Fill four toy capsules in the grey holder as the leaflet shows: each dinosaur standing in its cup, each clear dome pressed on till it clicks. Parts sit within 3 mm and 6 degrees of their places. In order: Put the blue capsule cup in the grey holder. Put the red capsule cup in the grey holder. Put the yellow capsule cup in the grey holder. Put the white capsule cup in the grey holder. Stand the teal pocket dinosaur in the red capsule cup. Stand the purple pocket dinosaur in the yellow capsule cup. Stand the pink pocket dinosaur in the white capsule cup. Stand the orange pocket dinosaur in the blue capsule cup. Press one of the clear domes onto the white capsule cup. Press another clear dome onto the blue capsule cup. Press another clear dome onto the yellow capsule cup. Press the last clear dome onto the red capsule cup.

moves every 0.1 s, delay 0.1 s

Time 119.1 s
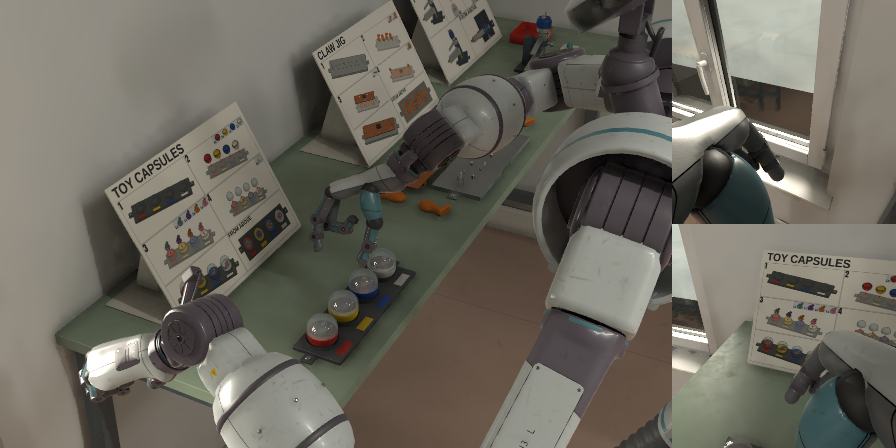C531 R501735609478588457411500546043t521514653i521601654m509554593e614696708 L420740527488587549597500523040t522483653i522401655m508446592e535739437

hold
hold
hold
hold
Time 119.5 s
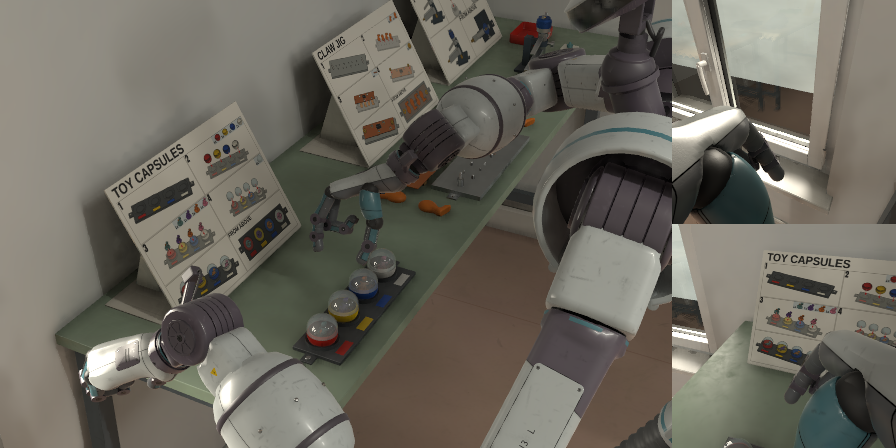C531 R501735609478588457411500546043t521514653i521601654m509554593e614696708 L420740527488587549597500523040t522483653i522401655m508446592e535739437

hold
hold
hold
hold
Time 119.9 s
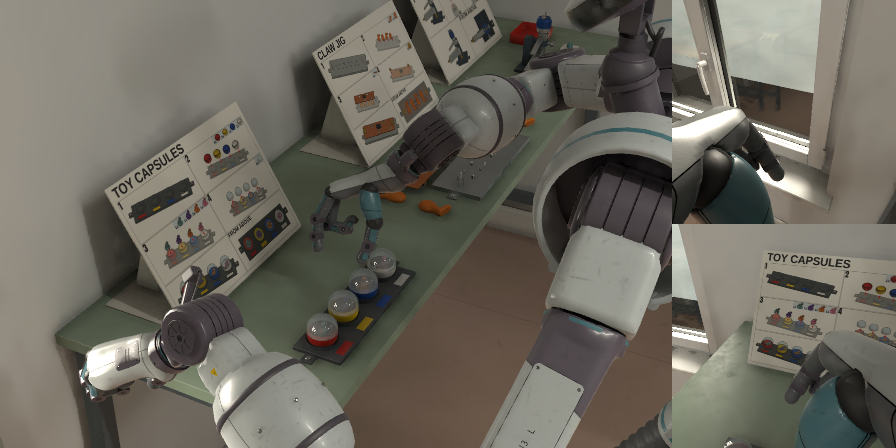C531 R501735609478588457411500546043t521514653i521601654m509554593e614696708 L420740527488587549597500523040t522483653i522401655m508446592e535739437

done
